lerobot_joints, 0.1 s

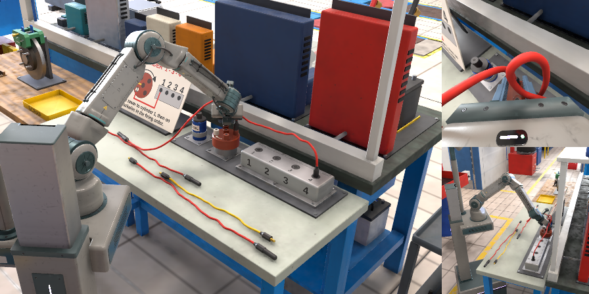R joints 32 46 -23 92 87 49 -115, 593 -404 128, 72 7 -70, 8 -100 -2, 30. Torso joints 533. Base. Camera -1117 -478 983, 87 5 -49, 6 -100 1
{"j1.pos": 32.4, "j2.pos": 46.5, "j3.pos": -23.3, "j4.pos": 92.0, "j5.pos": 86.7, "j6.pos": 49.5, "j7.pos": -114.6, "grip.pos": 28, "t1.pos": 533.2, "forward.pos": 0.0, "left.pos": 0.0, "turn_left.pos": 0.0}

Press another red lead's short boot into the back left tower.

{"j1.pos": 32.3, "j2.pos": 43.5, "j3.pos": -24.2, "j4.pos": 94.2, "j5.pos": 84.6, "j6.pos": 50.4, "j7.pos": -113.3, "grip.pos": 28, "t1.pos": 533.3, "forward.pos": -0.2, "left.pos": 0.0, "turn_left.pos": 0.0}
